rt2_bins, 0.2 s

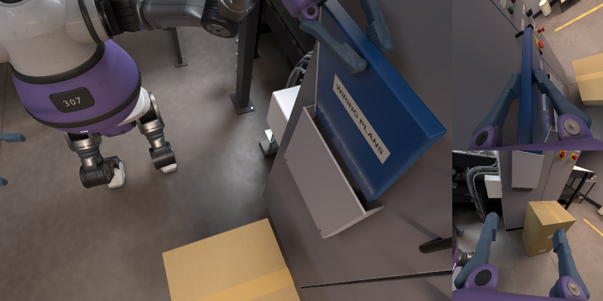R 397 -115 1012, 35 90 -27, 92 -39 -10, 100. L 642 547 1363, 82 35 -45, 16 -90 -40, 20. Camera 840 300 1599, -45 14 -88, 31 95 0

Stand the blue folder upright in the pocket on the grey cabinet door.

0 128 128 128 128 128 128 0 128 132 110 128 127 130 255
